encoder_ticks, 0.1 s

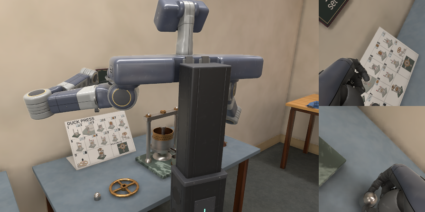R joints 45 52 -83 41 87 -35 -44, 611 -305 32, 0 0 -100, 89 45 0, 13, tips 15 27 124, 16 66 125, 6 44 66, -10 40 59, -21 40 54. L joints 69 83 -81 106 74 -65 20, 503 257 347, 0 0 -100, -95 30 0, 29, tips 16 -17 107, 16 -77 108, 6 -44 74, -9 -40 66, -21 -39 60. Torso joints 656. Base. Camera -752 391 740, 90 -34 -28, -35 -94 2
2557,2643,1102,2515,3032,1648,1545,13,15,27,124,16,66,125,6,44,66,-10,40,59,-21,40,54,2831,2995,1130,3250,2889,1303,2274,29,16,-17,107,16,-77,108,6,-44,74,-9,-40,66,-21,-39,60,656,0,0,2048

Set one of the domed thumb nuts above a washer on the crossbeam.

2601,2671,1066,2600,3030,1610,1557,0,17,48,118,18,47,119,6,44,64,-10,41,57,-21,40,52,2832,2994,1130,3251,2888,1303,2274,29,16,-17,107,16,-77,108,6,-44,73,-9,-40,66,-21,-39,60,656,0,0,2048
